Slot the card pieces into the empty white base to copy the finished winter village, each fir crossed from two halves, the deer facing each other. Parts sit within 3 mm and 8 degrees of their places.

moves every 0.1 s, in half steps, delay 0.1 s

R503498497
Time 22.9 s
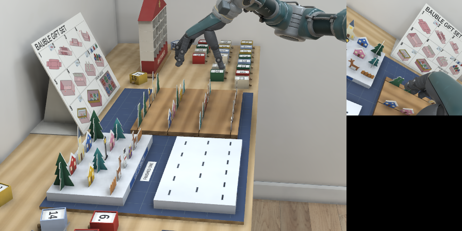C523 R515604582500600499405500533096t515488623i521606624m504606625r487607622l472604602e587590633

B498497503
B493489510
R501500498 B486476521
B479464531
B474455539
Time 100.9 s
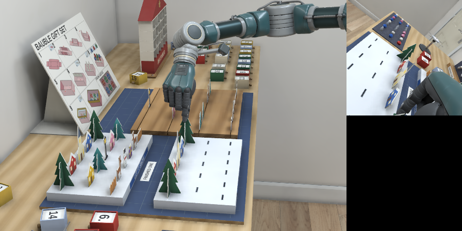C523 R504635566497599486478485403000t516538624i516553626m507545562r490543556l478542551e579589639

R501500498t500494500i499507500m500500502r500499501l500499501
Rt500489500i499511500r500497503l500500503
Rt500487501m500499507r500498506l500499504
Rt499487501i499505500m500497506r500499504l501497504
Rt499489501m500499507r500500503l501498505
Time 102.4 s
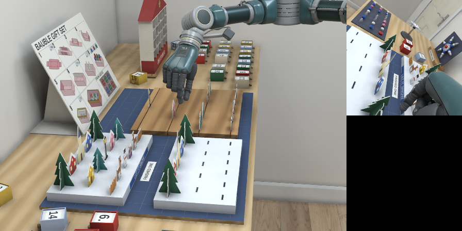C523 R504627580494599488453487413009t515529624i515564626m506543574r490540566l479539560e586582648

R501510606500562500500e560480549
R501512606501562498500
R501514606501562498500
R501514606500562497500
R499514608500562500500
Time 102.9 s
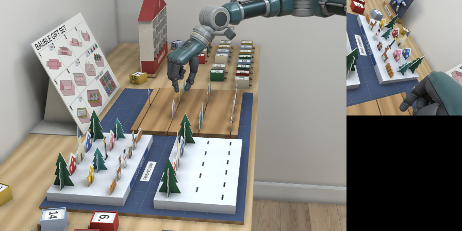C523 R503630608490599493415488449009t515529624i515564626m506543574r490540566l479539560e601578660

R499516608500562500500
R501516606501562498500
R501518606500564497500e521498510
R499516602500562500500e513496506
R500518598500556500500
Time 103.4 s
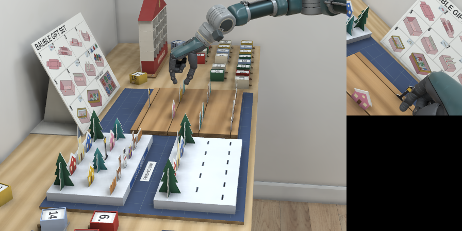C523 R502634636489599499401489500009t515529624i515564626m506543574r490540566l479539560e609578665

R500518579500546500500
R500518558501536498500
R501514533501522498500
R501506511
R502500501
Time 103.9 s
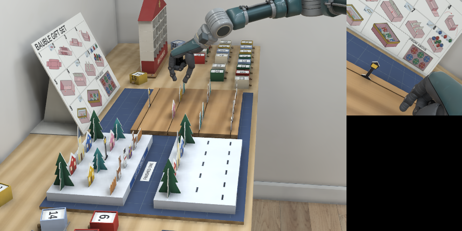C523 R501639652490599502405490531009t515529624i515564626m506543574r490540566l479539560e610579665

hold
hold
R503514497t500503500i500496500
R504528495t500505500i501494500
R504530495i501494500
R503520497500500503500t500505500i501494500
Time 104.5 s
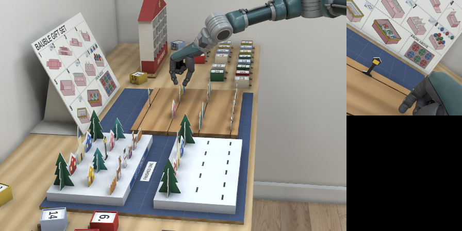C523 R501642652490599502405490531004t515533624i516560626m506543574r490540566l479539560e610580665

R501510498t500504500i500494500
Rt500504500i500494500
R501500498500500500500t500505500i501495499
Rt500505500
Rt500501499i500497499
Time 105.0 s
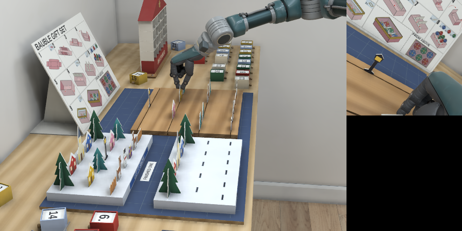C523 R501645652489599502406489531000t515538625i517553626m506543574r490540566l479539560e610581665

Rt501505498i501493498m500500499r500500499l500500499
Rt501509496i502488496m501500497r500500497l500500497
Rl501500497
R503496497t501510496m500500497r500500497
R503486497t501510497m500500497r500500497l501501497
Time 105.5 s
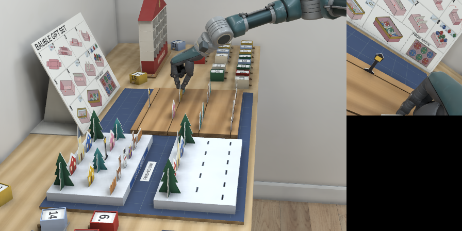C523 R501645652489599502406489531000t515539624i517551625m507543571r490540563l479539557e610581665

R503470497m500500497
R502450486m500500497r500500497l500500498
R503432466m500500497r500501497l500500498
R504428437e491474498
R505436412m500500497r500501498l500501498
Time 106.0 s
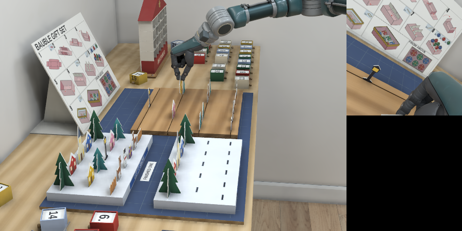C523 R501634648489599502406489531000t515539624i517551625m506543566r490541559l479540553e610579665

R505450393
R507462385498500499500t502510497m500501498r500501498
R507470382
R507476382m500501499l500501499e451486471
R507480382m500501499r499501499e445488466
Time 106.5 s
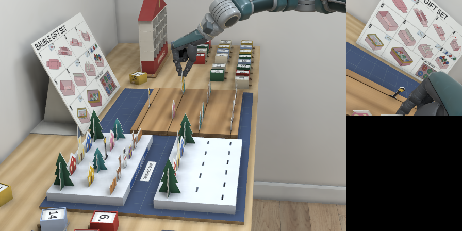C523 R503624622489599501406489531000t515539624i517551625m506544564r490542556l479541552e603575661

R508482380e445486460
R508482380
R508482380
R505478380
R507482379e439488439
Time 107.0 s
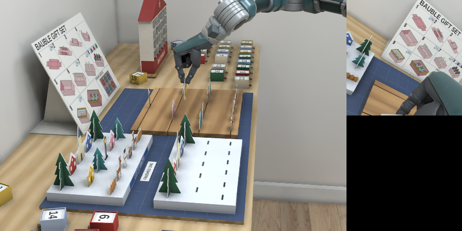C523 R505619592489599501406489531000t515539624i517551625m506545563r490543556l478542551e589572651

R508484380e440484432
R508480380e442482426
R507484382
R505482380
R508482380
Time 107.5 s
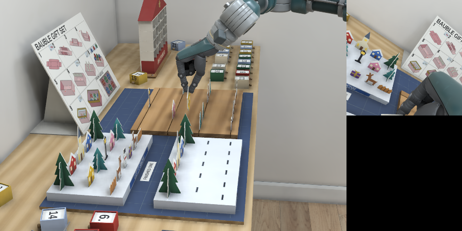C523 R507615563489599501406490531000t515539624i517551625m506545563r490543556l478542551e574568633

R508482380e458488405
R507484382e463486399
R505486380e470488400
R508496380497500500500e474498393
R508510380e481506396
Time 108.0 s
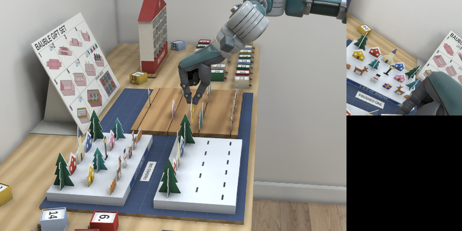C523 R509611533490599501405490531000t515539624i517551625m506545563r490543556l478542551e564566608

R507532390
R505556402
R504576422
R505592446
R504586471
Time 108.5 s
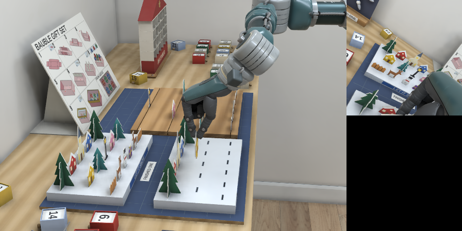C523 R510624509490600500405491531000t515539624i517551625m506545563r490543556l478542551e561571584

R504570490e502566486
R503544497e502554494
Re503534503
hold
hold
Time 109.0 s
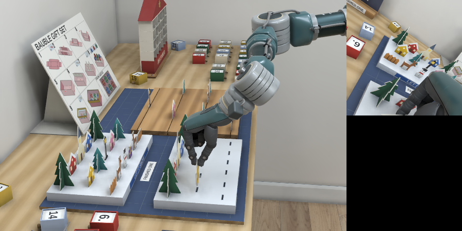C523 R511636506490599500405491531000t515539624i517551625m506545563r490543556l478542551e561584580

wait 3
R502500501
Rt503511496i501491497
R502500501
hold
hold
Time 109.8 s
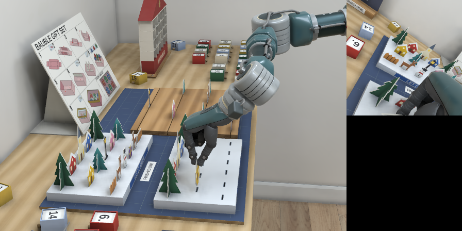C523 R511636507490599500405491531000t516539624i517551625m506545563r490543556l478542551e561584581

R503510500502494501500
R503522500503490503500e502524504
R503522500503492503500e503530503
R501514498e505526504
R501510498e503516500
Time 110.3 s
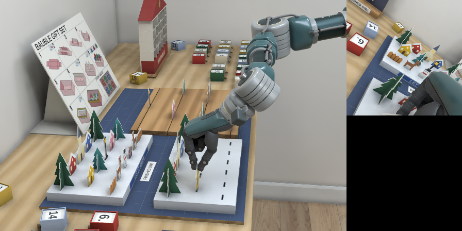C523 R511640507489599501404489527000t516539624i517551625m506545563r490543556l478542551e562588581

R500512500
R503514500
R503512500
R503508500
hold
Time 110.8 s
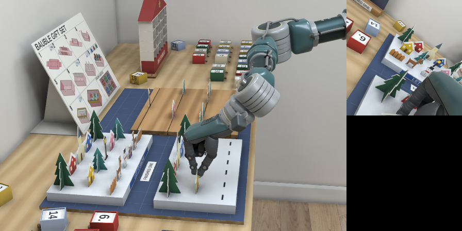C523 R511643507489599501404489527000t516539624i517551625m506545563r490543556l478542551e562591581

hold
Rt501505499i501496499
Rt500499500i500501500
hold
R503500500t500499499i499502500
Rt500499500i499504501
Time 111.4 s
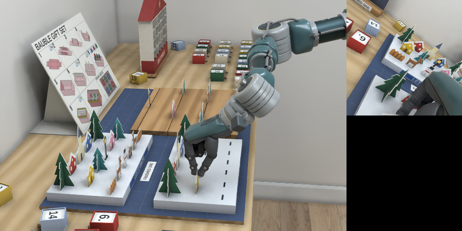C523 R511643507489599501404489527000t515537625i517551625m506545563r490543556l478542551e562591581

Rt500499500i499505501
Rt500492500i498515500m500499504r500500503l500499503
R501498498t500491500i498517500m500498507r500499504
R501490498t500494500i499510499m500498507r500498507l501498506
R501472498t500499500m500500504
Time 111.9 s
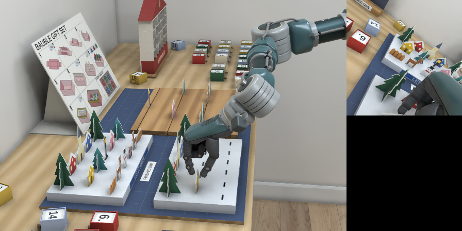C523 R511643507489599501404489527008t515530624i515561626m506544567r490542558l478541553e562591581

R502452507t500502500i500499500m500501503r500501503l500500503
R502432525m500500502r500500502l500500502
R501432554m500500502r500500502
R498444585m500500502e499468587
R499466608m500500502l501500501e506478606
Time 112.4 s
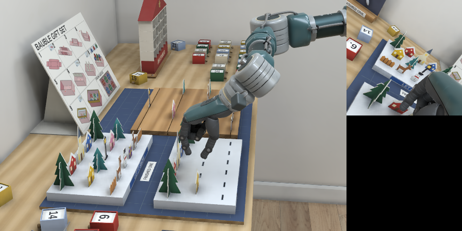C523 R510631511488599501404489527010t515529624i515565626m507543572r490541564l478539558e561585587

R500482619r500499501e514486612
R500494619501502498500
R499500621
R499504618
R499508618e543504600
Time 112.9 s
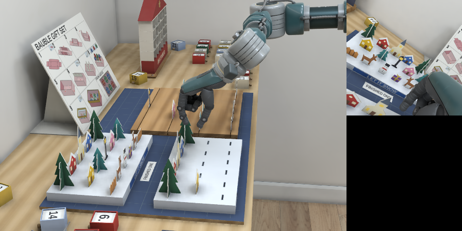C523 R509627540489599501404489527009t515530624i515564626m507543574r490540566l479539559e565582614

R499508618e547498593
R499508618500502500500e552494590
R500506616
R499506618
R499508618
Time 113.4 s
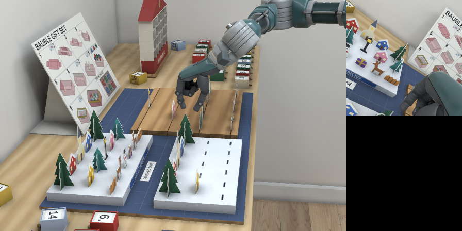C523 R508628571488599501405489528009t515530624i515564626m507543574r490540566l479539559e577582638

R499508618
R500506616501502498500e567492563
R499506618
R497504616
R499506618
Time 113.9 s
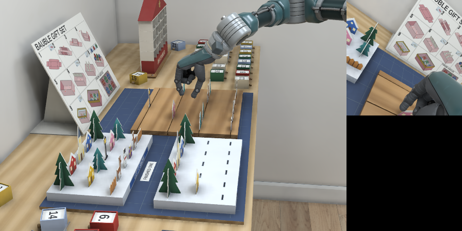C523 R507631601489599502405489529009t515530624i515564626m507543574r490540566l479539559e594582655

R499506618
R499506618500502500500e555496531
R499506618e549490526
R499506618502502501500
R499508618
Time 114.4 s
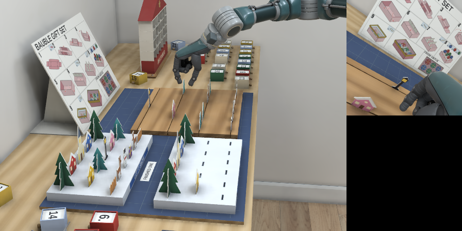C523 R505633631490599502405490530009t515530624i515564626m507543574r490540566l479539559e608581664

R500510616
R500512613
R499516608
R501522591500502500500
R500526564
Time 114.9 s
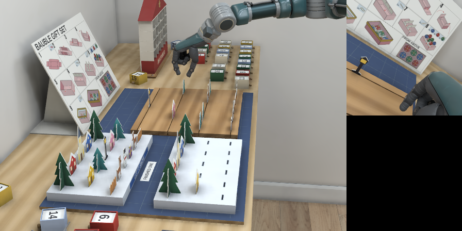C523 R504636660489599502405489530009t515530624i515564626m507543574r490540566l479539559e615582667

R500522534
R501512511502500501500
R502502501
hold
hold
